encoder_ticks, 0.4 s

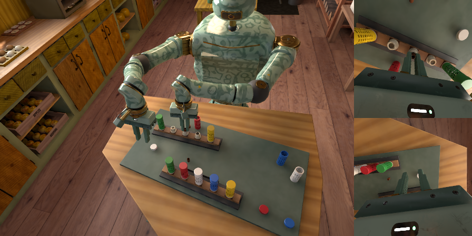R joints 114 26 -78 56 126 -124 -104, 683 -243 177, 17 -1 -98, -7 -100 0, 28. L joints 100 -14 -76 66 114 -126 -53, 522 -131 73, 17 1 -99, 11 -99 0, 10. Torso joints 211. Base. Camera 1092 89 808, -62 -27 -74, -29 95 -11
3344,2345,1159,2684,3481,632,869,28,3183,1886,1187,2800,3348,614,1449,10,211,0,0,2048

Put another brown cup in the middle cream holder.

3344,2345,1159,2685,3481,632,869,28,3182,1885,1187,2798,3346,615,1447,25,211,0,0,2048
